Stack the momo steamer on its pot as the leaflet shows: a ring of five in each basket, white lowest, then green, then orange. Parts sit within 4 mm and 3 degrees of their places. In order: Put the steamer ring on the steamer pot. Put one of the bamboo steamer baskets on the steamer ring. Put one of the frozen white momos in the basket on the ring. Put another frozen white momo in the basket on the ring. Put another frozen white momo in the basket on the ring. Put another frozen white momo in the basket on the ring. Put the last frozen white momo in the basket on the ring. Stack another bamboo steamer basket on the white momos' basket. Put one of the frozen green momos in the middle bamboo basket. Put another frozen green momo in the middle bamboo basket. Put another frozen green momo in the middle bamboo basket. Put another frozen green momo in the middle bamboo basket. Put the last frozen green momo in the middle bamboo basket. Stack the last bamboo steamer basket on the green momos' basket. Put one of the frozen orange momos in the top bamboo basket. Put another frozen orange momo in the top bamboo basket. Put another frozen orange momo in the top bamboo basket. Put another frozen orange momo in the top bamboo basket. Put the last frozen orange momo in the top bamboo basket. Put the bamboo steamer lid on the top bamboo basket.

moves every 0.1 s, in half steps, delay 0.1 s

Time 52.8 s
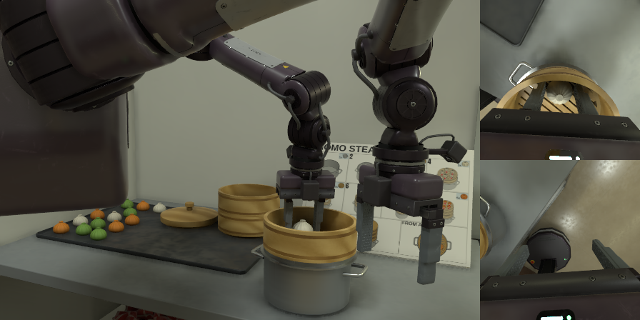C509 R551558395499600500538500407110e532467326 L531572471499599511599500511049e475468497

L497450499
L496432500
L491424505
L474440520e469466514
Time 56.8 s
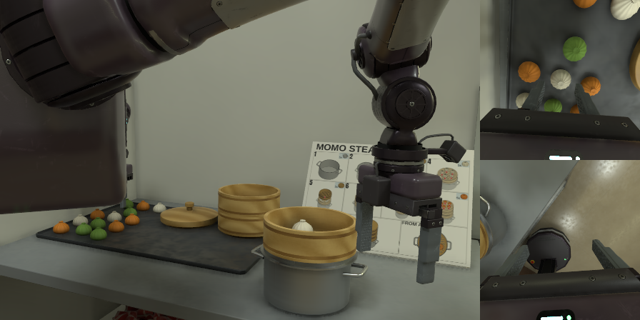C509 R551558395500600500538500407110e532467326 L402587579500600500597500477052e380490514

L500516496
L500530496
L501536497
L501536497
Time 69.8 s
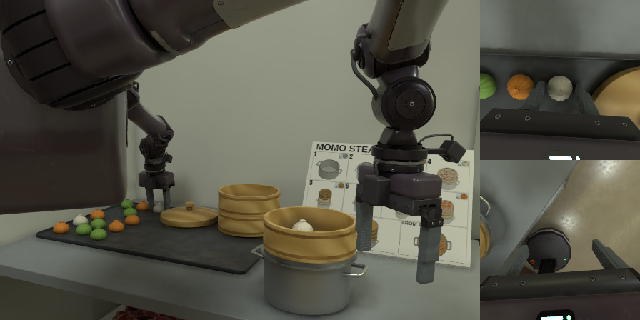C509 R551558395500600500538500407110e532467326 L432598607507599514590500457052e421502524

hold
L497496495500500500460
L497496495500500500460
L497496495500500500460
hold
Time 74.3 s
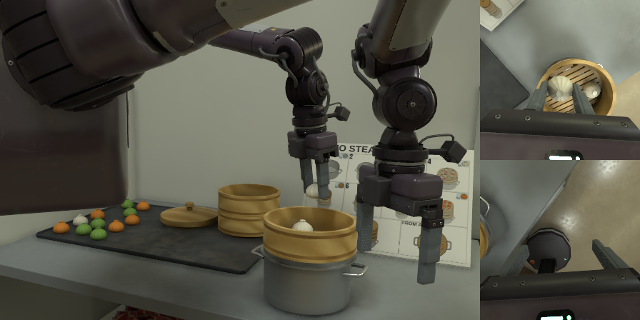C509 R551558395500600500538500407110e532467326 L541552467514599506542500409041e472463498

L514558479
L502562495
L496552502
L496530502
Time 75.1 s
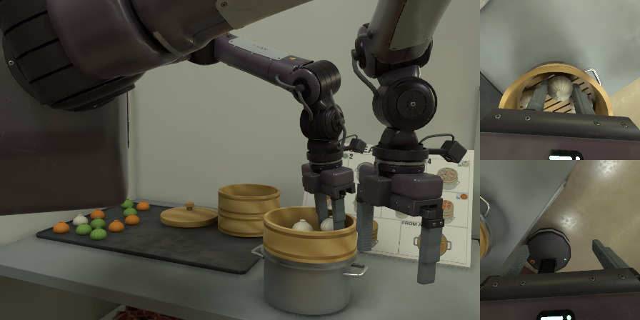C509 R551558395500600500538500407110e532467326 L545567462514599507542501409041e477471495

hold
hold
L496498505
hold
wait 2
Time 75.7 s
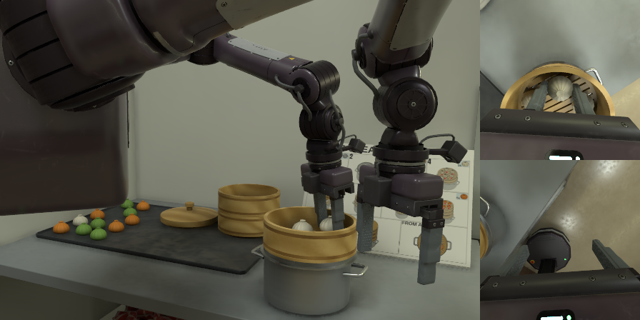C509 R551558395499600500538500407110e532467326 L544567463514599507542500409041e476471496

L497510499
L495518498
L495518498
L498512501
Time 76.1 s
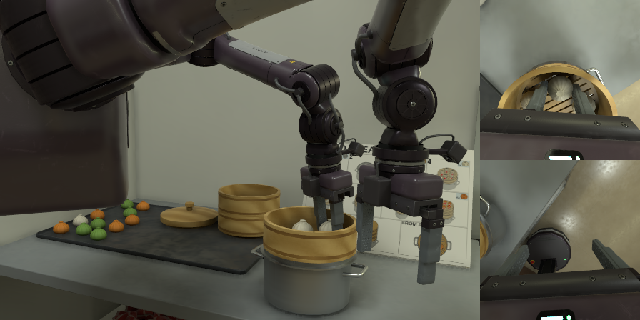C509 R551558395499600500538500407110e532467326 L544570463514599507542500409041e477473496

L498508501
L496506500500500500510
L496502500499500498508
hold
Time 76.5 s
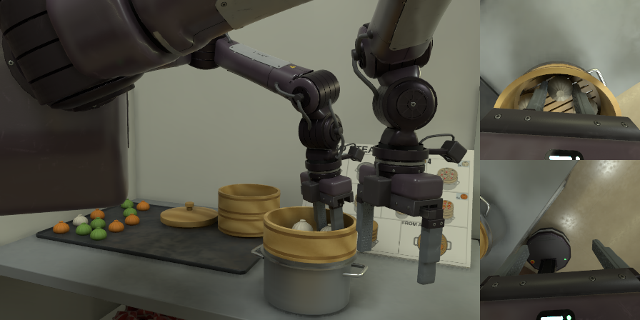C509 R551558395500600500538500407110e532467326 L544571463515599507542500409048e477473496

hold
L500494500
L499474498
L497452499e498472492
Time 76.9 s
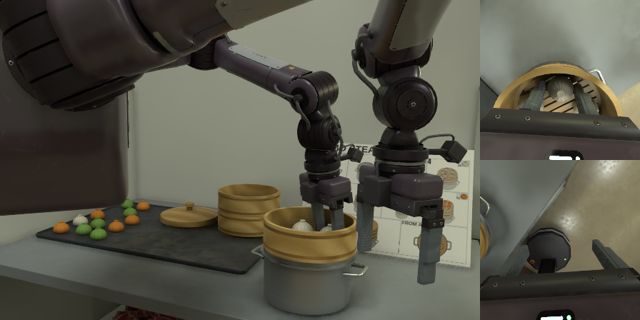C509 R551558395499600500538500407110e532467326 L544569463515599507542500409049e477472496

L494434501
L491424505
L472440516
L448464531499502503500
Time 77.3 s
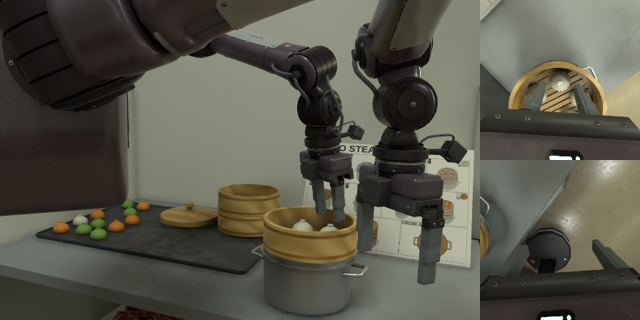C509 R551558394499600500538501407110e532467326 L543556463515599507542500409049e472464498

L427482546499504503500
L414494556499504503500
L407502559499506503500
L408506557499506503500e417504549
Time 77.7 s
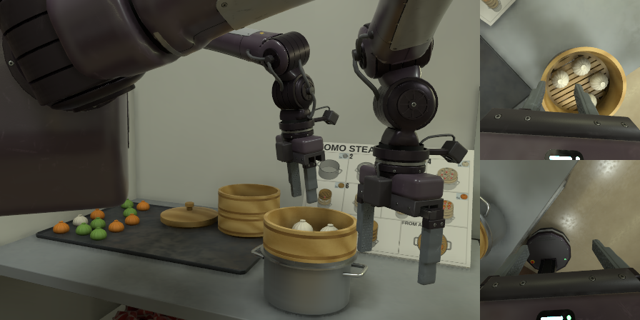C509 R551558395499600500538501407110e532467326 L527553474513599506539500408049e455464511

L410512553499506503500
L411518555499508503500
L411526555499508503500
L414532551499506503500
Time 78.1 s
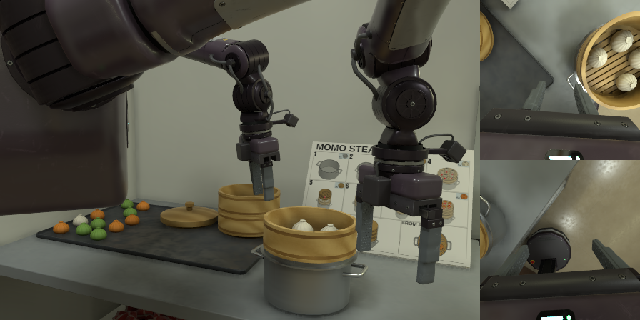C509 R551558395499600500538501407110e532467326 L507557487513599504534500406049e434469521

L416538550500506504500
L418544551500506504500
L419546548499508503500
L418546547499508503500
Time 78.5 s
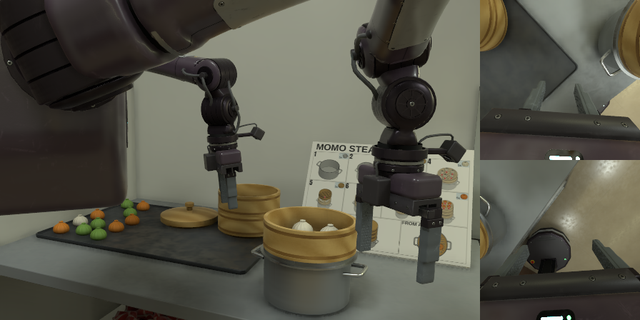C509 R551558395499600500538500407110e532467326 L486567500510599502528499404049e413480524

L419546548499506503500
L419544548500506504500
L417544549502508504500
L417542549501508502500e421528469
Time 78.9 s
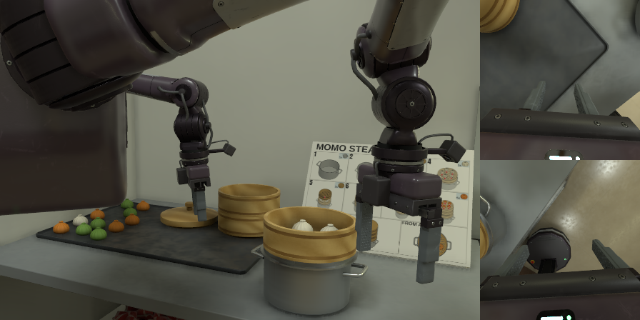C509 R551557395500600500538500407110e532467326 L471576510508600501523499403049e392492519

L414534551499506503500e428510465
L413528554500506504500e437504465
L413522554501508502500e442500462
L413514554501508502500e447494462
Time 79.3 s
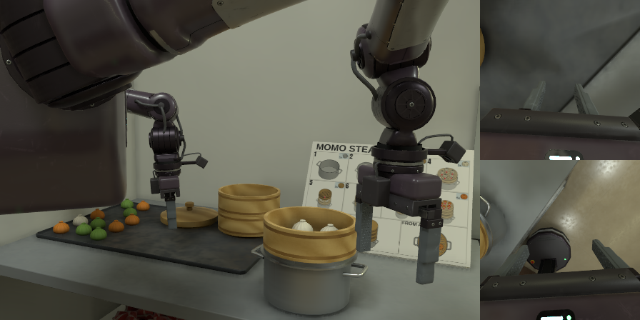C509 R551558395500600500538500407110e532467327 L452584522506600500518499402049e376494510

L410508553502506504500e454496463
L412504552501506502500e463490467
L411502555499508503500e470484473
L409498556500508504500e477484478
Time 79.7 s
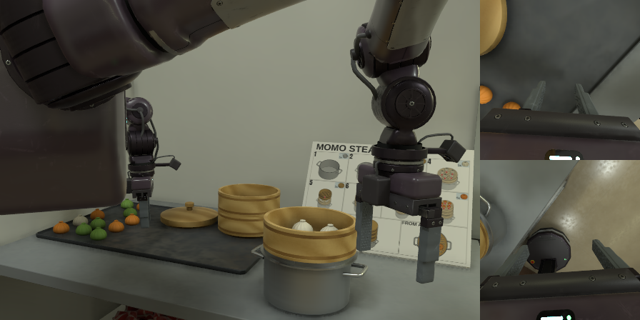C509 R551558395500600500538500407110e532467327 L432586534505600500513500401049e366492502

L409498556502506504500e481486481
L411498555501506502500e486488482
L410498553499508503500e490492494
L410498553500508504500e495490498
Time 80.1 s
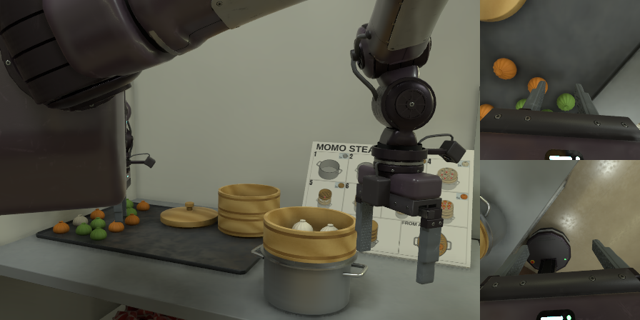C509 R551558395500600500538500407110e532467327 L412586547503600500507499400049e362489498

L411498555502506504500e501492502
L411498555501506502500e510476511
L412500552501504502500
L417500549501504502500
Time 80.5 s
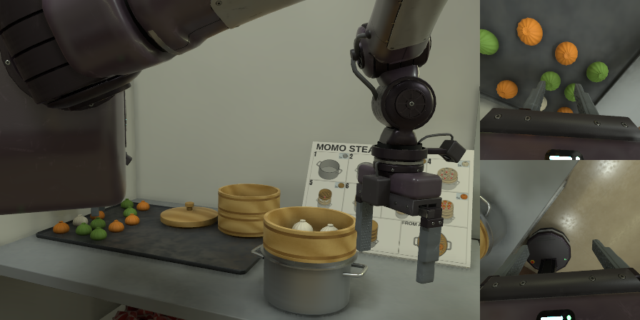C509 R551557395500600500538500407110e532467327 L392586560501600499502499400049e364485500

L437502539
L456504525
L477502512
hold
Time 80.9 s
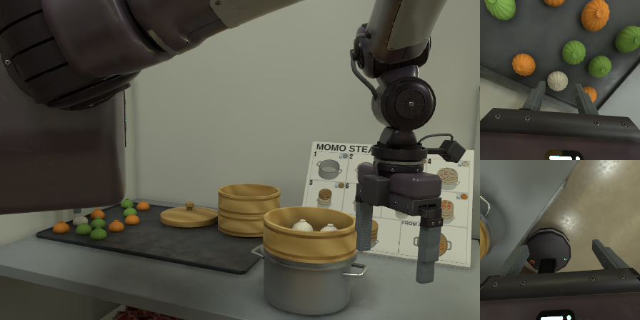C509 R551557395500600500538500407110e532467327 L380587568501600500501499400049e367484503

hold
hold
hold
hold
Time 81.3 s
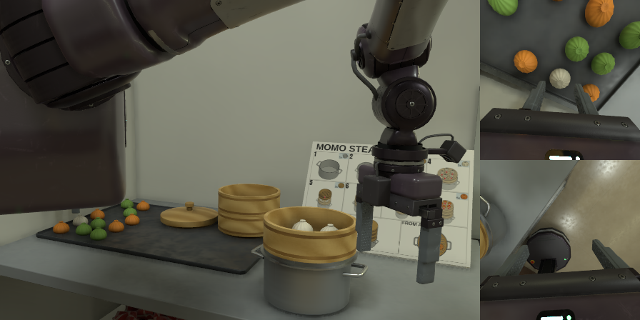C509 R551557395500600500538500407110e532467327 L380587568500600500501500400049e367484503

L500498496
L502498495
hold
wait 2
L499514498
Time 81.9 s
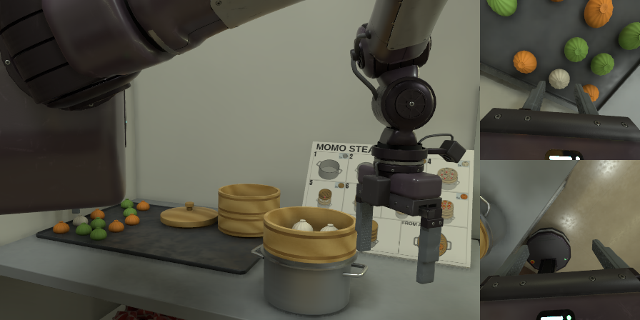C509 R551557395500600500538500407110e532467327 L380587568500600500501500400049e367484502

L500532500
L500538500
L500536500e511518512
L499528498
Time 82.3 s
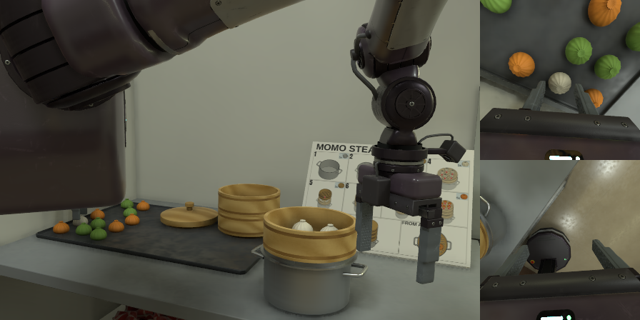C509 R551558395500600500538500407110e532467327 L380595568500600499501499400049e369487505

L498518496
L498508496
hold
hold
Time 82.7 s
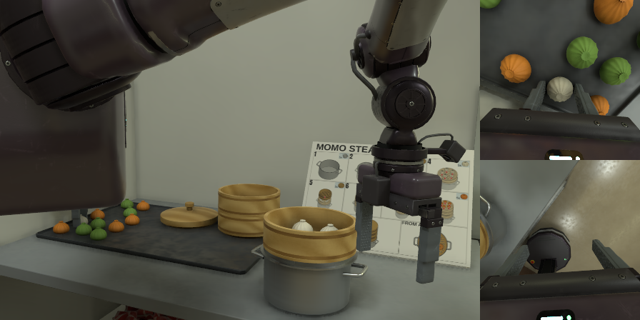C509 R551557395500600500538500407110e532467326 L380598568500600500501500400049e370488506

L499498498500500500460
L499498498500500500460
L500498496500500500460
hold
L499498498501500502490
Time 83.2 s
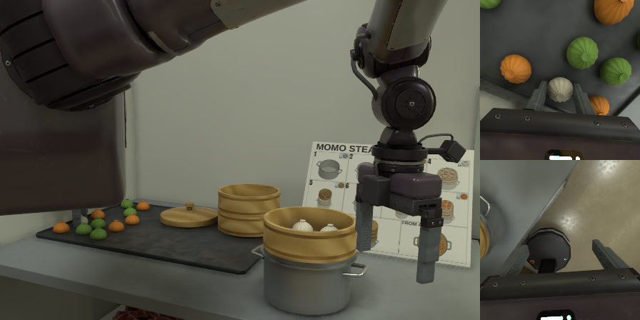C509 R551557395500600500538500407110e532467327 L380598568500600500501500400041e370488506

L499498498500500500490
L499494498500500500490
L499476498
L498454496
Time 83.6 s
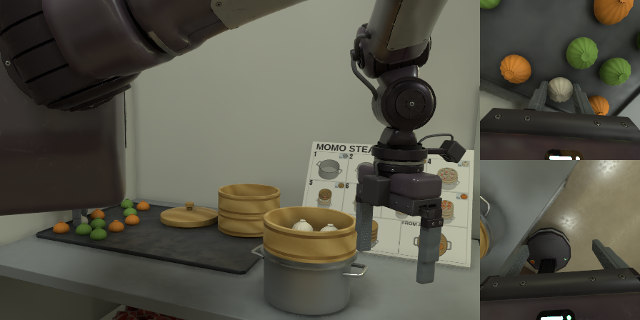C509 R551558395500600500538500407110e532467327 L380596568500600500501500400041e369487505

L501438493
L511432487e477486478
L535444471e479486477
L559464454e486476482
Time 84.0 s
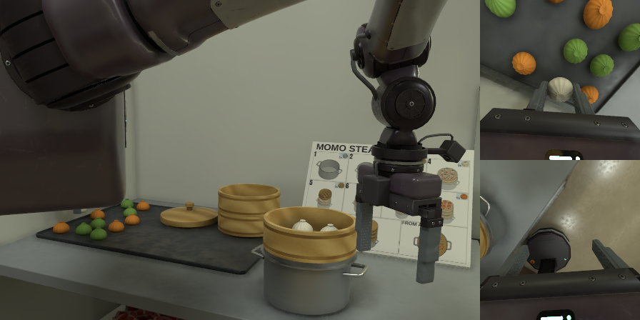C509 R551557395500600500538500407110e532467327 L382584566500600500501500400041e364483500

L575482441500502500500
L583494435
L583498435499504498500
L582498433e501508502
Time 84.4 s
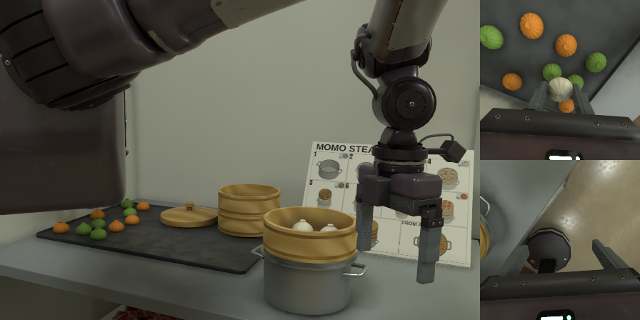C509 R551558395499600500538500407110e532467327 L399581554499600500499500400041e362481497

L582498433499504498500e503512505
L585498434500504500500e510512515
L582500433500504500500e518510522
L582500433500504500500e526510529
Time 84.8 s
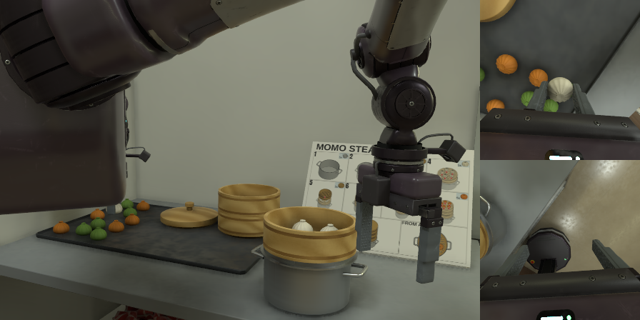C509 R551558395500600500538500407110e532467327 L420581537500600500496500400041e364483499

L583498435499504498500e533514535
L585496434499504498500e541514540
L582498433500504500500e551514546
L582498433500504500500e559518549
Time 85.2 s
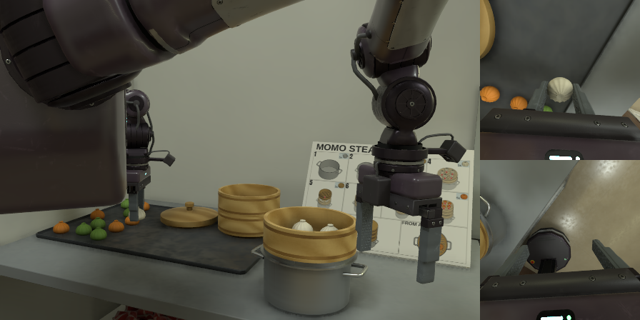C509 R551558395500600500538500407110e532467327 L437581525500600500493500400041e372486508

L582498433500504500500
L582498433499504498500
L582498433499504498500
L582498433500504500500
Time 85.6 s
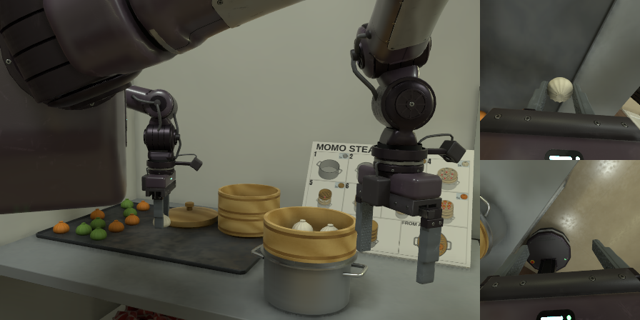C509 R551558395500600500538500407110e532467327 L455581510500600500490500400041e389489518

L583494435500504500500
L582486436500504500500
L580474436500504500500
L578462437499504498500e609492511
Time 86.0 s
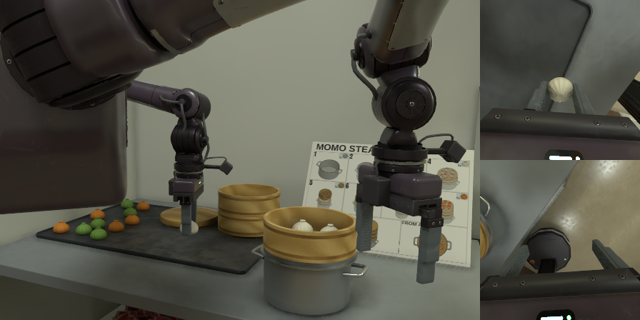C509 R551558395500600500538500407110e532467327 L476578494500600500487500401041e412492524

Re501502502 L573450440499504498500e605468502
L566438446500504500500e598448494
L561430448500504500500e589436486
L560428451500504500500e584426475
